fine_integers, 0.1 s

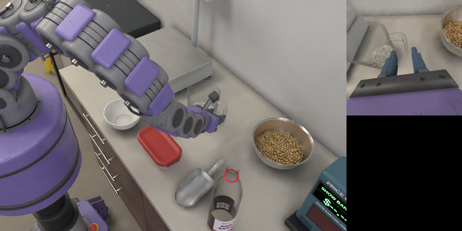R 558 -308 122, 81 12 -57, 15 -99 0, 36. Camera -47 -759 942, 45 50 -74, 74 -68 -1
55839,-30810,12240,-27189,-1984,-14195,3595

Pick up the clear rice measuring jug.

58788,-30632,10296,-27341,-1956,-14257,3595
